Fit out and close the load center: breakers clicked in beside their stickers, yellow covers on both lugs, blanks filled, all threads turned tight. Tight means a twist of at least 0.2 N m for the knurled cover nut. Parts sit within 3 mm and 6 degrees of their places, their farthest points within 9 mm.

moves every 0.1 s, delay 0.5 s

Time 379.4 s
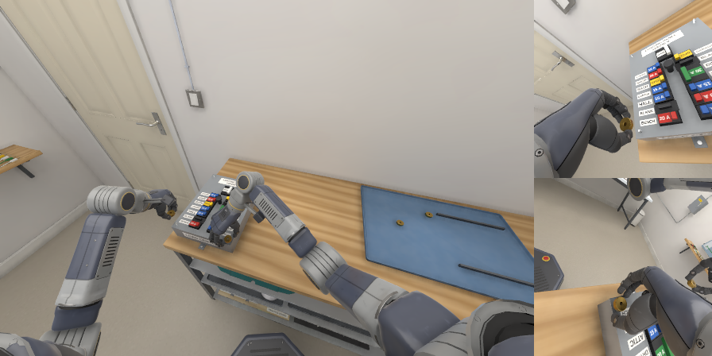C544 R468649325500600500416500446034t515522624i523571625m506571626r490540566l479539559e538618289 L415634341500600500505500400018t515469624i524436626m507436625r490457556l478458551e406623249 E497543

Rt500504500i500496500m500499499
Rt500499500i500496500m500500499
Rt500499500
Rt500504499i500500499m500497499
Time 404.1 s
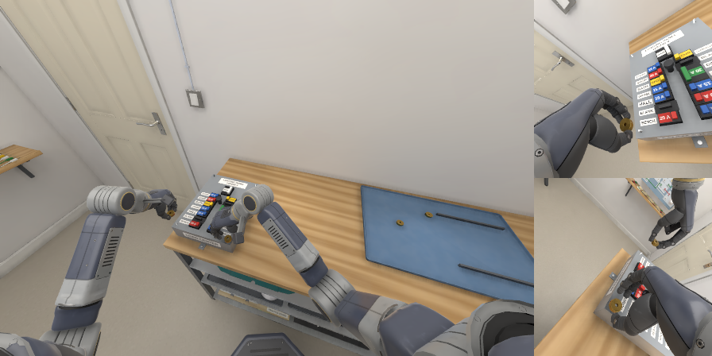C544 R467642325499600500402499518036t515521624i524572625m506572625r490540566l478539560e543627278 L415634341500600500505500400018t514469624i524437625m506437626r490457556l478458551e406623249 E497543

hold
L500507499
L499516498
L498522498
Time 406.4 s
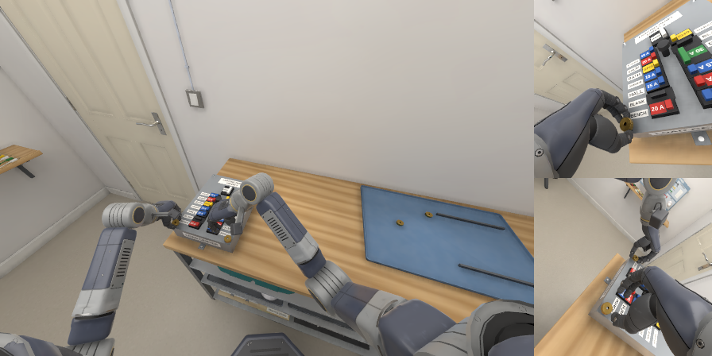C544 R467635325500600500402500517035t515522624i524572625m506572625r490540566l478539560e541625280 L414649341500600500505500400022t515471624i525434626m506435625r490457556l478458551e413628243 E497543

L502498500r500500502l500500503
L502498506i500501500r500500502l500500502
L500499511r500500502l500500502
L496499510r500500502l501501502
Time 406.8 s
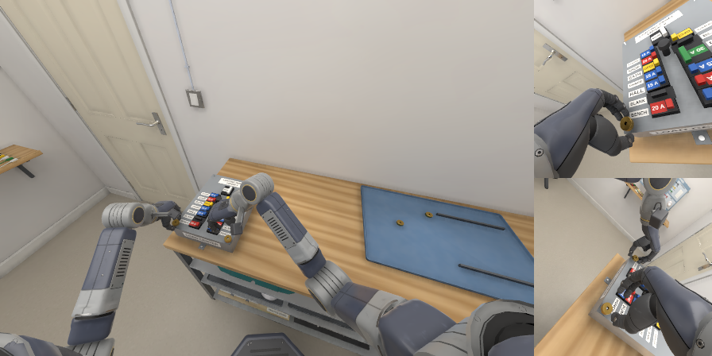C544 R467635325500600500402500517035t515522624i524572625m506572625r490540566l478539560e541625280 L414649340500600500505500400034t515477624i524428625m506428625r490459560l478460554e413628243 E497543

L492499506r500500502
L492499507
L495499510t499493500r500501502
L500499511t500492500e493493508
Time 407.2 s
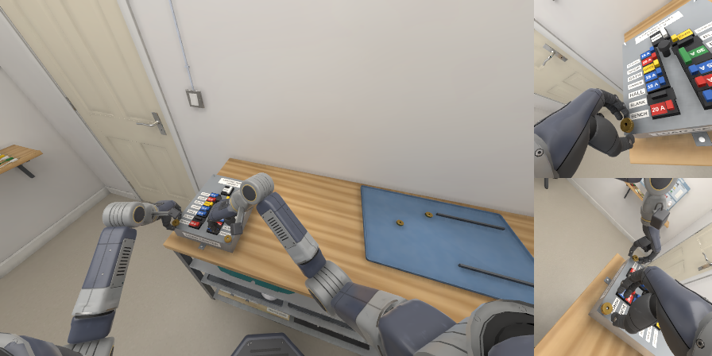C544 R467635325500600500402500517035t515522624i524572625m506572625r490540566l478539560e541625280 L414649342500600500505500400035t515478624i524428625m506428625r490459563l478460558e412627246 E497543

L505499511t502491500
L509499508t504491500
L513499505t506492499
L515499500
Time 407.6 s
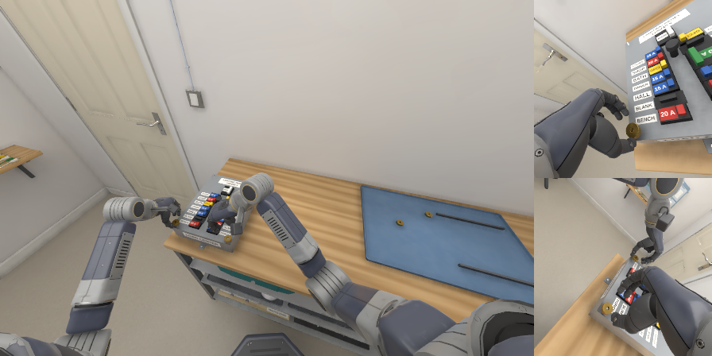C544 R467635325500600500402500517035t515522624i524572625m506572625r490540566l478539560e541626280 L411649346500600500505500400040t514484624i524429625m506428625r490459565l479461559e410625249 E497543

L515500496t508499500
L513500491t507504501
L509500488t506508502
L503500486t504510502
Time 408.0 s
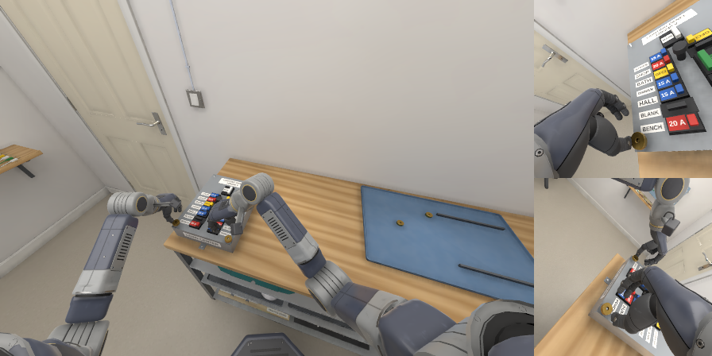C544 R468635325500600500402500517035t515522624i524572625m506572625r490540566l478539560e542626280 L413649350500600500505500400032t510476624i524429625m506428625r490460566l479461559e409624251 E497543

L498501487t501512502
L493501489t497513502
L489500492t494511501
L488500496t492508500
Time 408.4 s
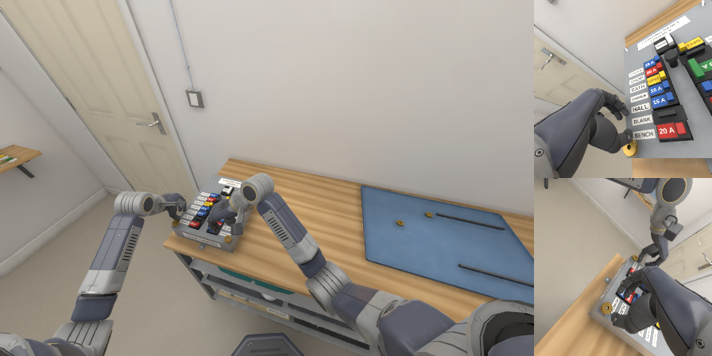C544 R468635325499600500402500517035t515522624i524572625m506572625r490540566l478539560e541626280 L417648349500600500505500400025t517468623i524429625m506428625r490460566l479461559e410625249 E497543

L488500501t491503500
L491499506t493499500
L495499509t495496500
L500499510t498495499
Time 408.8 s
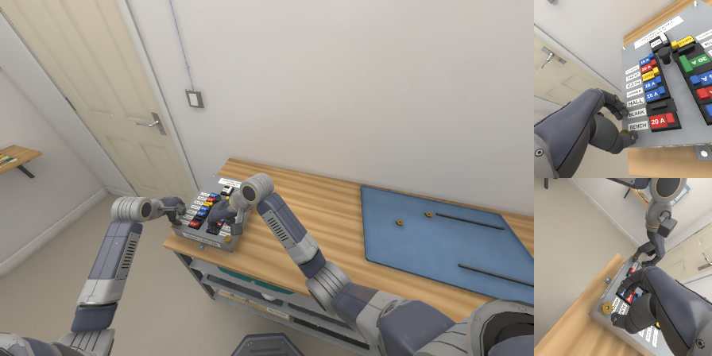C544 R467635325500600500402500517035t515522624i524572625m506572625r490540566l478539560e541626280 L416649345500600500505500400035t523479625i524429625m506428625r490460566l479461559e411627246 E497543

L505498509t500494499
L509499507t503493499
L512499504t505494500
L514499500t507494500
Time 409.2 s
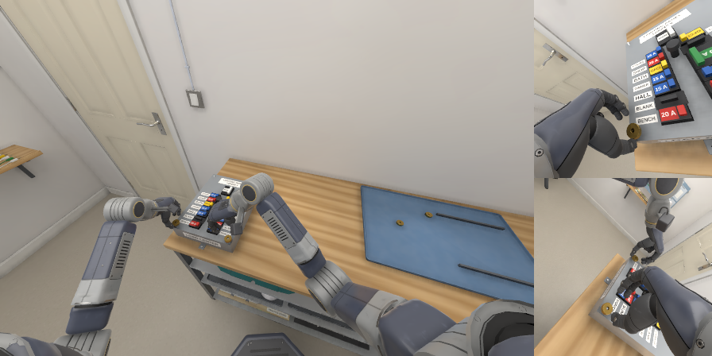C544 R468635325500600500402500517035t515522624i524572625m506572625r490540566l478539560e542626280 L412649346500600500505500400042t513485625i524429625m506428625r490460566l479461559e410625248 E497543

L515500496t510496501e501501499
L515500492t512499501
L513500488t514505502
L506501485t511510502
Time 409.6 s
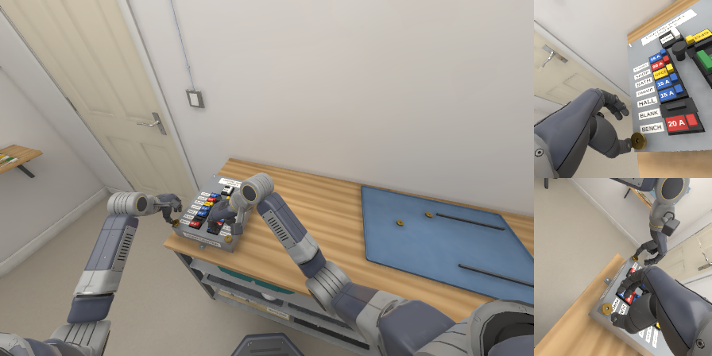C544 R468635325500600500402500517035t515522624i524572625m506572625r490540566l478539560e542626280 L413649350500600500505500400037t507481624i524429625m506428625r490460566l479461559e410624251 E497543

L498501485t506513502
L493500488t501513502
L489501492t497511502
L489500498t495507501
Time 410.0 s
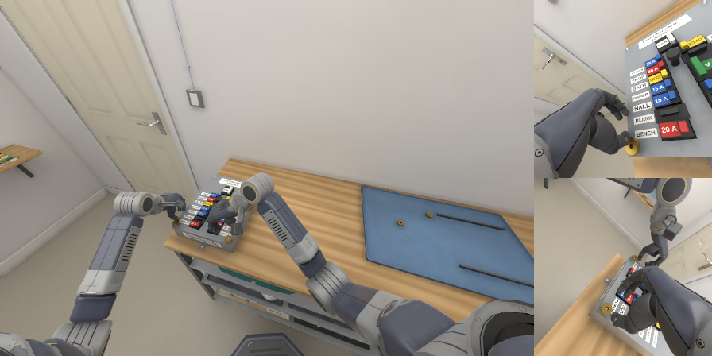C544 R468635325500600500402500517035t515522624i524572625m506572625r490540566l478539560e542626279 L417648349500600500505500400023t513467622i524429625m506428625r490460566l479461559e411625249 E497543

L489499502t493503500
L493499506t494499500
L496499509t494495499
L500499510t497494499
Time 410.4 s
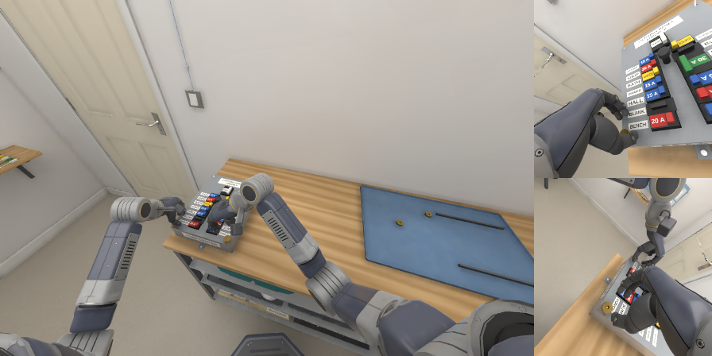C544 R467635325500600500402500517035t515522624i524572625m506572625r490540566l478539560e541626280 L416649344500600500505500400036t523479624i524429625m506428625r490460566l479461559e411627246 E497543

L504498510t498491499
L509499508t501489499
L513499506t504489499
L515499501t507489500
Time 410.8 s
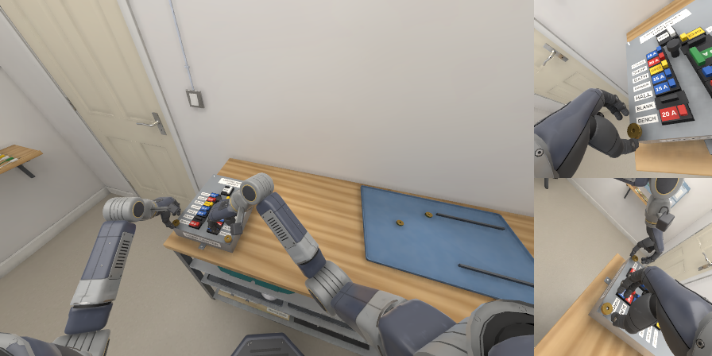C544 R467635325500600500402500517035t515522624i524572625m506572625r490540566l478539560e541626280 L411649346500600500505500400044t516487625i524429625m506428625r490460566l479461559e409625248 E497543

L516499496t510493500
L515500491t511498501
L511500488t510504502
L504500486t507509502
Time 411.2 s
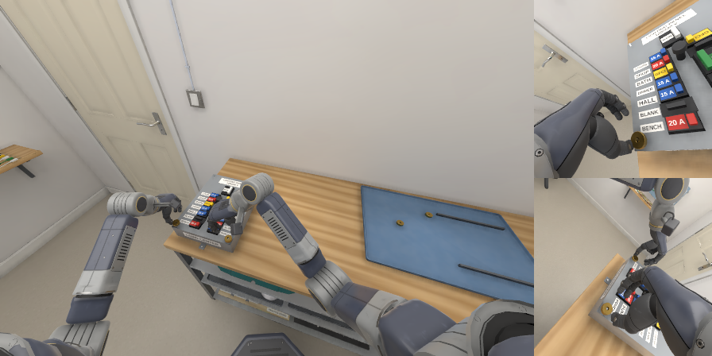C544 R468635325500600500402500517035t515522624i524572625m506572625r490540566l478539560e542626280 L413649350500600500505500400039t507482624i524429625m506428625r490460566l479461559e409624251 E497543

L498501486t503511502e500503491
L493501489t500513502
L490500492t496513502
L488500496t493511501
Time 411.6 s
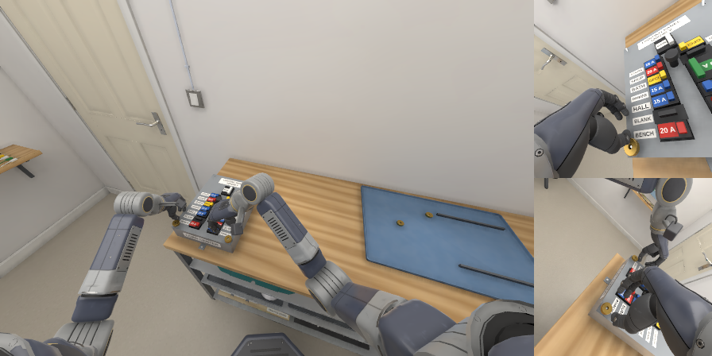C544 R468635325499600500402500517035t515522624i524572625m506572625r490540566l478539560e542626279 L417648349500600500505500400023t515467622i524429625m506428625r490460566l479461559e411626249 E497543

L487500501t490507500
L490500506t489501500
L494499509t491496500
L500499510t496495500
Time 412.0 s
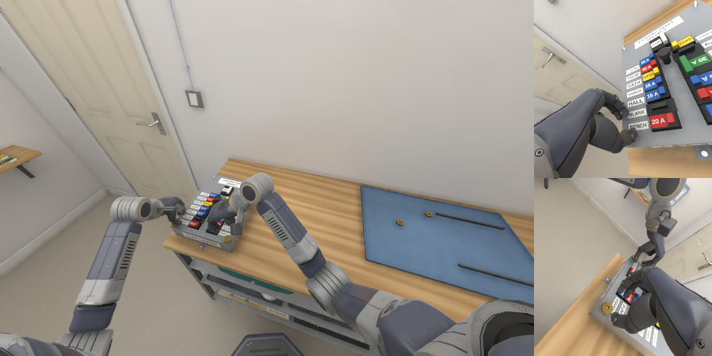C544 R467635325499600500402500517035t515522624i524572625m506572625r490540566l478539560e541625280 L416648345500600500505500400032t525475624i524429625m506428625r490460566l479461559e411626246 E497543

L505498510t499493499
L509499507t501494499
L512499504t504493499
L514499500t507493500
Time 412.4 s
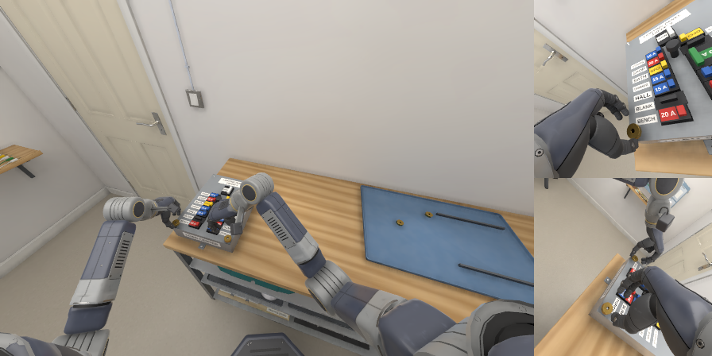C544 R467635325500600500402500517035t515522624i524572625m506572625r490540566l478539560e541625280 L411649346500600500505500400043t514486625i524429625m506428625r490460566l479461559e409625248 E497543

L515499496t510495500
L514499492t513498501
L513499488t515502502
L507500485t513509503
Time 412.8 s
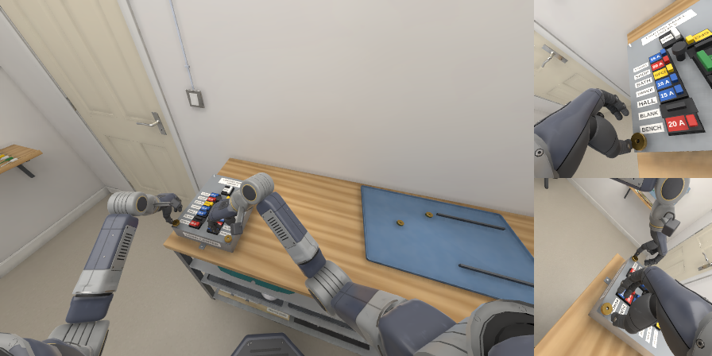C544 R468635325500600500402500517035t515522624i524572625m506572625r490540566l478539560e542625280 L413648350500600500505500400038t507481624i524429625m506428625r490460566l479461559e409624251 E497543

L500501485t508513503
L493500488t503515503
L489500492t498512502
L489500497t495507501
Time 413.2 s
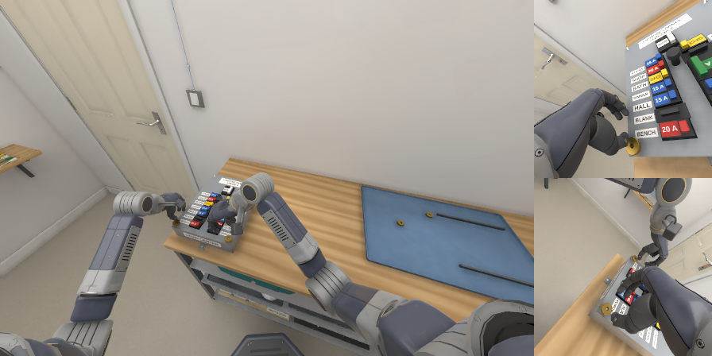C544 R468635325500600500402500517035t515522624i524572625m506572625r490540566l478539560e542625279 L417648349500600501505501400024t512467622i524429625m506428625r490460566l479461559e411625249 E497543

L489500502t494503500
L492499506t493499499e492493505
L496499508t494496499e492493507
L499499505t495493499
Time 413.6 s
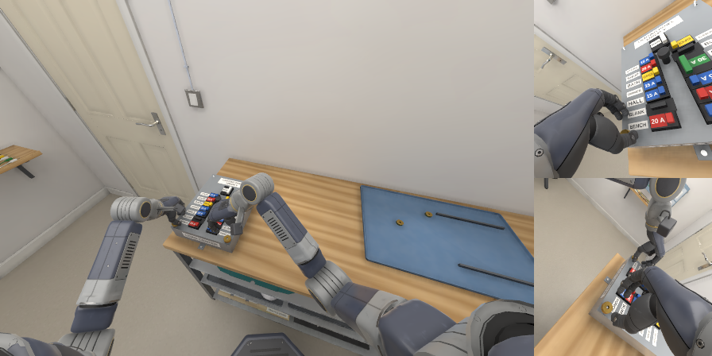C544 R467635325500600500402500517035t515522624i524572625m506572625r490540566l478539560e541625280 L415648345500600500505500400036t525479625i524429625m506428625r490460566l479461559e411627247 E497543

Lt497490499
Lt499490499
Lt501492499
Lt503494499
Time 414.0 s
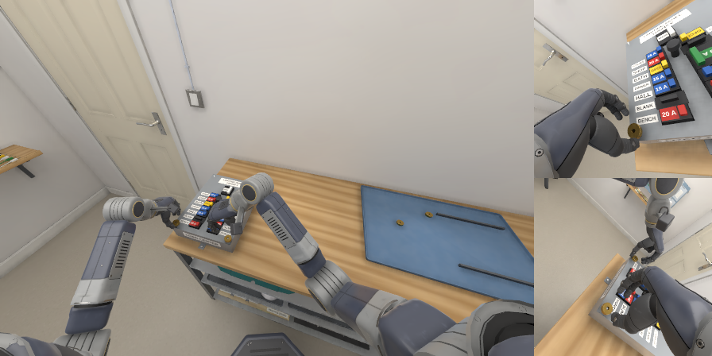C544 R467635325500600500402500517035t515522624i524572625m506572625r490540566l478539560e541626280 L411649346500600500505500400044t517487625i524429625m506428625r490460566l479461559e409625248 E497543

L502499499
L503499502t504496500
L504499507t505497500
L507499508
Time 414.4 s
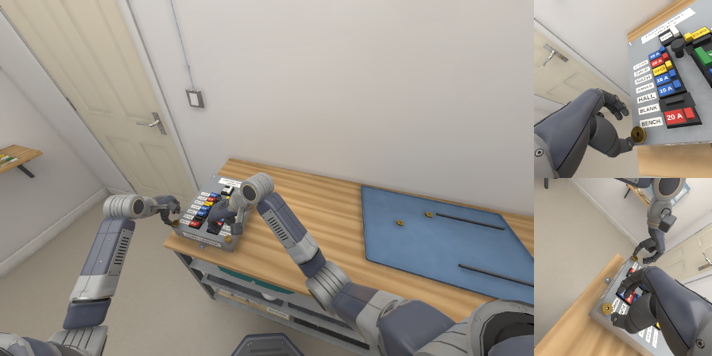C544 R468635325500600500402500517035t515522624i524572625m506572625r490540566l478539560e542625280 L411648347500600500505500400036t512479624i524429625m506428625r490460566l479461559e409625248 E497543

L511499507t506497500
L514499503t507498500
L515499498t508500501
L513499493t508504501
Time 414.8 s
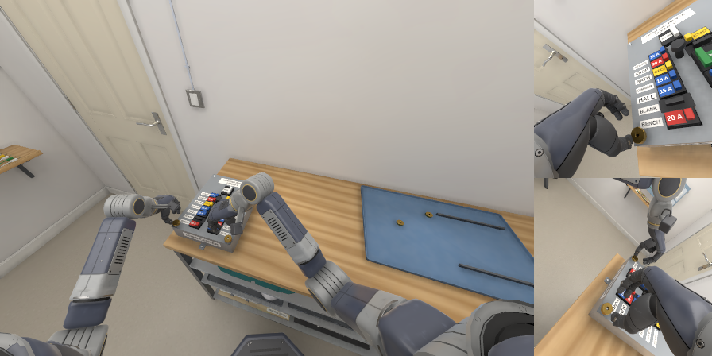C544 R468635325500600500402500517035t515522624i524572625m506572625r490540566l478539560e542626280 L411648348500600500505500400034t512477624i524429625m506428625r490460566l479461559e409624250 E497543

L510500489t505507502
L505501487t503509502
L500500486t502513502
L495501487t499514502
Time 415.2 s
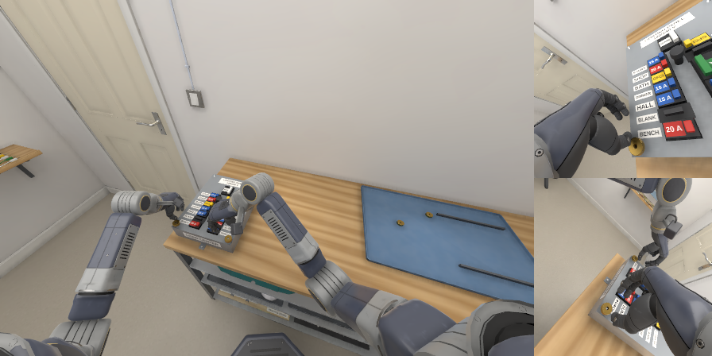C544 R468635325500600500402500517035t515522624i524572625m506572625r490540566l478539560e542625280 L415648350500600500505500400027t515470623i524429625m506428625r490460566l479461559e409624251 E497543

L491501490t495515502
L491500494t493510501
L495499497t493504500
Lt494500500
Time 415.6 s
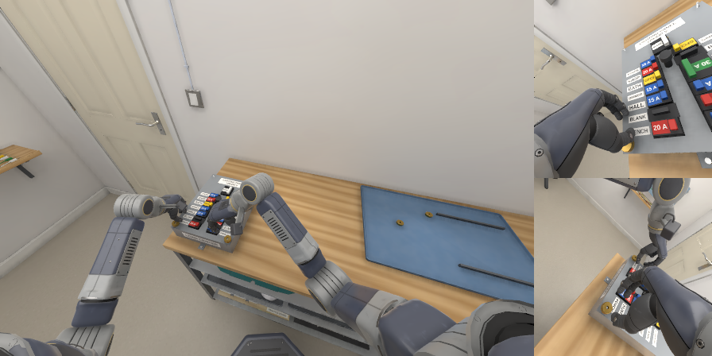C544 R467635325500600500402500517035t515522624i524572625m506572625r490540566l478539560e541625280 L417648346500600501505501400026t522470623i524429625m506428625r490460566l479461559e411626248 E497543

Lt498495499
L502499499t500494499
Lt501494499
Lt501494500
